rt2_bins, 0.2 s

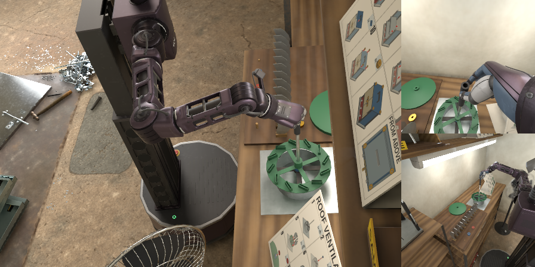R 479 -443 339, 24 44 -86, 90 -44 2, 6, tips 13 25 104, 13 49 105, 6 38 53, -8 36 47, -18 35 43. Base. Camera 379 -1284 1356, -13 62 -77, 98 -2 -18

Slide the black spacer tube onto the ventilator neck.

0 128 128 128 129 130 128 255 128 128 128 128 128 128 128 128 128 128 128 128 128 128 128 128 128 128
